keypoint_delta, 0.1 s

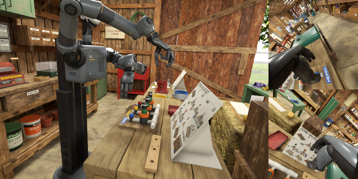R 156 68 839, 0 100 0, 96 0 -29, 37, tips 17 20 124, 26 74 125, 6 74 124, -13 41 66. L -47 256 874, -3 100 0, 2 0 100, 54, tips 17 -11 123, 27 -82 124, 6 -83 124, -13 -40 67. Base. Camera 431, 1 25 97, 100 -4 0

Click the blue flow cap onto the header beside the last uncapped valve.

done
